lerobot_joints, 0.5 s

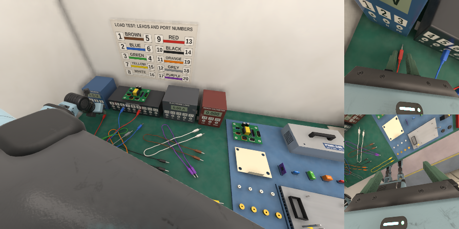R joints 130 43 -75 104 -61 115 -110, 377 -210 494, 0 0 -100, 0 -100 0, 110. L joints 4 52 17 86 44 -62 15, 408 665 45, 45 24 -86, 45 -90 -1, 24. Torso joints 493. Base. Head 28 47. Camera 117 37 616, 60 31 -73, 46 -89 0
{"right_j1.pos": 129.7, "right_j2.pos": 42.7, "right_j3.pos": -75.3, "right_j4.pos": 103.6, "right_j5.pos": -61.4, "right_j6.pos": 115.3, "right_j7.pos": -110.1, "right_grip.pos": 100, "left_j1.pos": 4.1, "left_j2.pos": 52.1, "left_j3.pos": 17.0, "left_j4.pos": 85.8, "left_j5.pos": 44.4, "left_j6.pos": -62.0, "left_j7.pos": 14.5, "left_grip.pos": 22, "t1.pos": 492.5, "forward.pos": 0.0, "left.pos": 0.0, "turn_left.pos": 0.0, "pan.pos": 27.5, "tilt.pos": 47.1}

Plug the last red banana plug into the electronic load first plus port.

{"right_j1.pos": 129.7, "right_j2.pos": 42.7, "right_j3.pos": -75.3, "right_j4.pos": 103.6, "right_j5.pos": -61.4, "right_j6.pos": 115.3, "right_j7.pos": -110.1, "right_grip.pos": 100, "left_j1.pos": 5.1, "left_j2.pos": 50.0, "left_j3.pos": 14.7, "left_j4.pos": 81.9, "left_j5.pos": 43.7, "left_j6.pos": -57.5, "left_j7.pos": 11.7, "left_grip.pos": 22, "t1.pos": 492.5, "forward.pos": 0.0, "left.pos": 0.1, "turn_left.pos": 0.0, "pan.pos": 27.5, "tilt.pos": 47.1}
